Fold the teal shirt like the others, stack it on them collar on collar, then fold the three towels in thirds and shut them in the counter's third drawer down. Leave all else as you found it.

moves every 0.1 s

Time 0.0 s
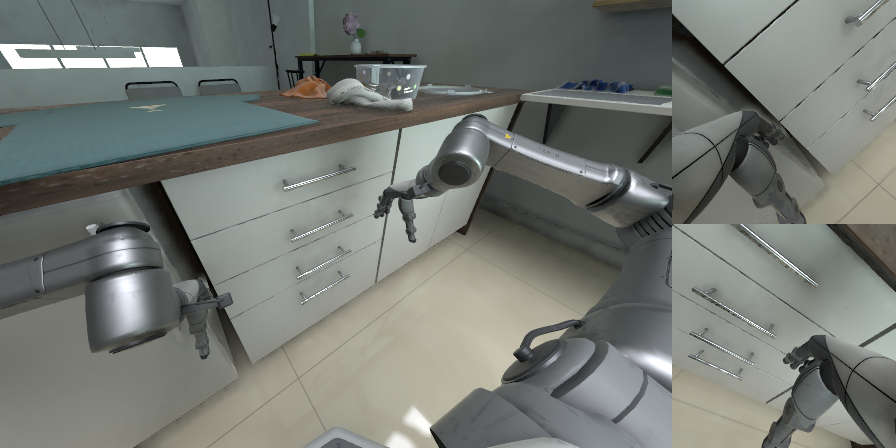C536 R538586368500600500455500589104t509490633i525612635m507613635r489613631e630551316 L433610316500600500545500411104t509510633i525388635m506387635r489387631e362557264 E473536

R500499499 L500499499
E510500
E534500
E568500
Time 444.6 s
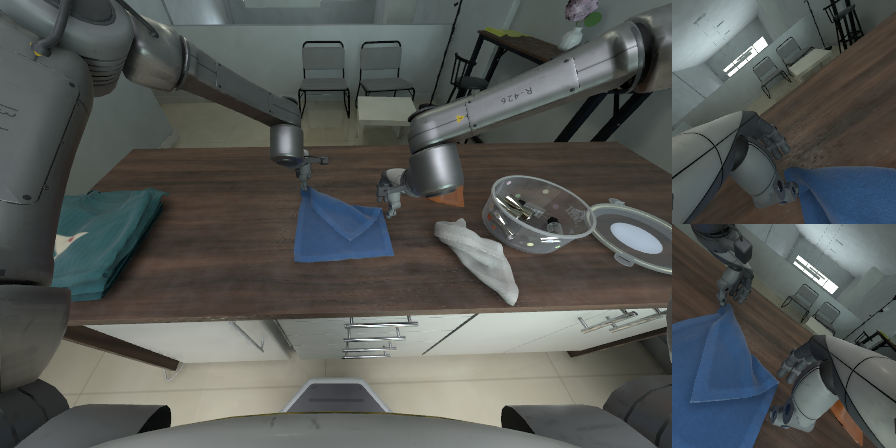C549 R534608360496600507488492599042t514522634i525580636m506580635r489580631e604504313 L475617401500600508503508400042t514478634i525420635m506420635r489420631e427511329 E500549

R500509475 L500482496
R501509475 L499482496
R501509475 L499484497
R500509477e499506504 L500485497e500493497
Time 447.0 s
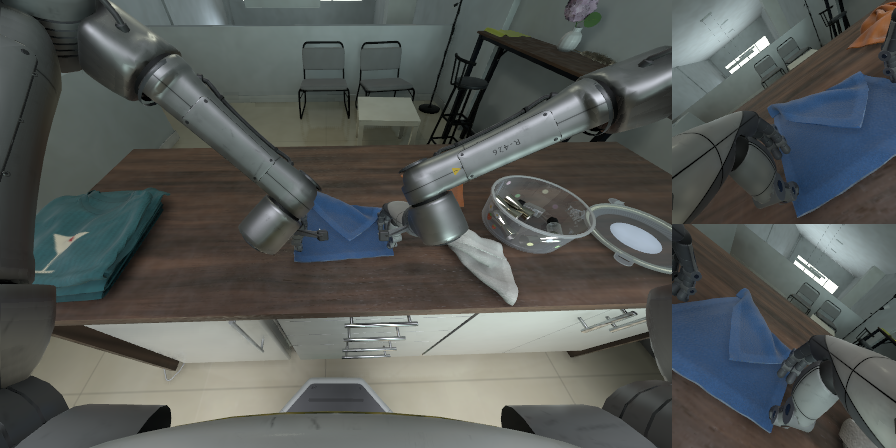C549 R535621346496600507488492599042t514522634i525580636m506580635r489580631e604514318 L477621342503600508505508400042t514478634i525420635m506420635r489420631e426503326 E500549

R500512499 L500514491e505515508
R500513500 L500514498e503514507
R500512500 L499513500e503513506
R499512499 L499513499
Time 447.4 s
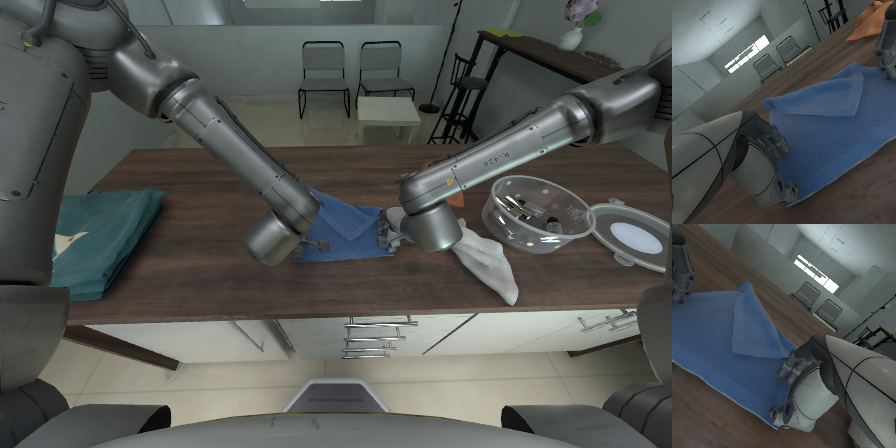C549 R535626346496600507488492599042t514522634i525580636m506580635r489580631e604519320 L477627342503600508505508400042t514478634i525420635m506420635r489420631e428509329 E500549

R499511498 L500512498
R499507498 L500507499
Lr500501500
Lt500497500i500503500m500501500r500504500
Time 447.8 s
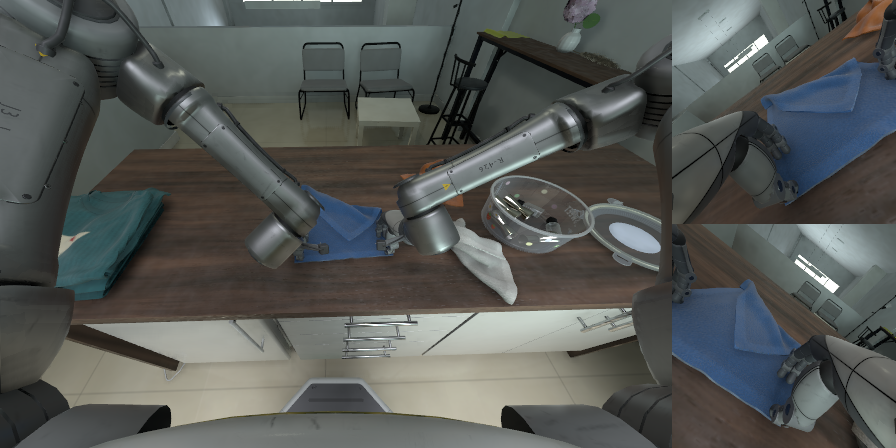C548 R535628347496600507488493599040t514523634i525580636m506580635r489580631e603521322 L477628342502600507505507400040t514477633i525420635m506420635r489421631e428511331 E500549

Lt500493500i500505500m500502500r500505500
Rt500499501i499496500m500498500r500499500 Lt500490499i499506499m500503500
Rt500503501i499493500m500495500r500495500 Lt502477494i499512497m500507498r500503500
Ri500493499 Lt504464487i498519494m500512497r500503500
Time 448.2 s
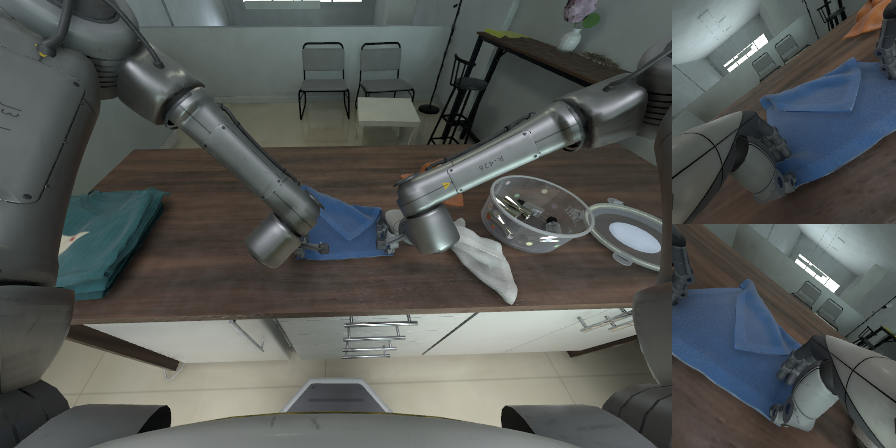C549 R534628347497600507488493599036t514524634i525575636m506577635r489577631e603521322 L477629342503600507505507400017t517461630i524431633m506426634r489426631e428511331 E500549

Rt501504500i500493499m500495500r500496500 Lt503468486i499519494m500512496r500504500
Rt501505500i500494500m500495500r500496500 Lt501477490i499517495m500510498r500504500
Rm500495500r500496500 Lt501482492i499517495m500508499r500505500
Rt500501500i500495500m500495500r500496500 Lt501481491i498518494m499508498r500504500
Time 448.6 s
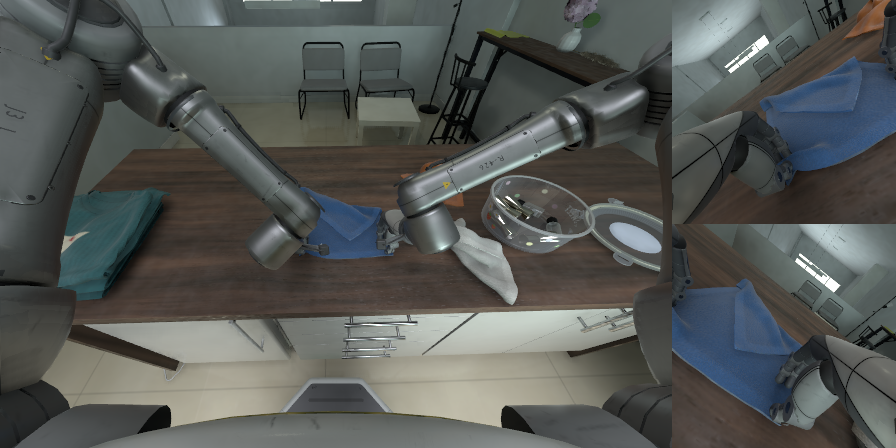C549 R535628346497600506488493599029t514524634i525568636m506571635r489572631e603521322 L477629342503600508505508400002t519451628i525433634m507433633r489431631e429512331 E500549

Ri500494500m500495500r500496500 Lt501479490i497520493m499509498r500505500
Ri500494500m500495500r500496500 Lt502478489i497521492m500510497r500505500
Ri500494500m500495500r500496500 Lt502478489m500510497
Ri500494500m500494500r500496500 Lt502477488i498522492m500510497r500503500
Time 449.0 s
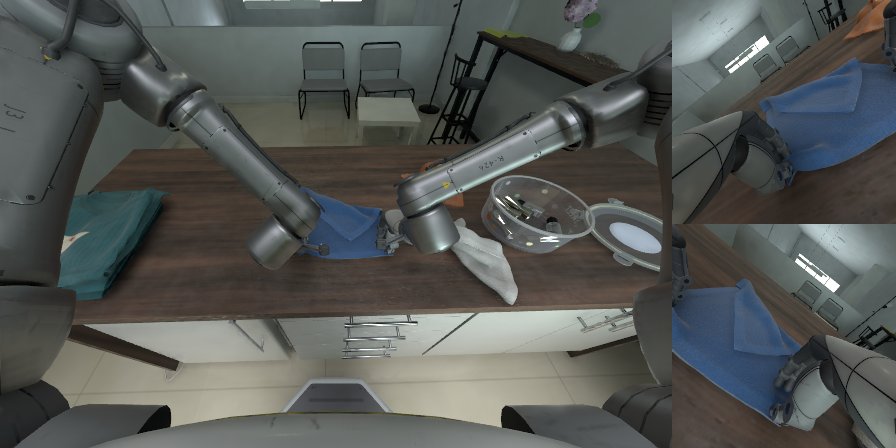C549 R534628346496600506488493599023t514524634i525561636m506565636r489567631e603521322 L477629342503600508505508400001t519451629i524433635m507435634r489437631e429512331 E500549

Ri500494500m500494500r500496500 Lt502477487i498523491m499511496r500502500
Ri500493500m500494500r500496500 Lt502476487r500502500
Ri500493499m500494500r500496500 Lt502475487i496523491m499511496r500502500
Rm500494499r500496500 Lt502475487
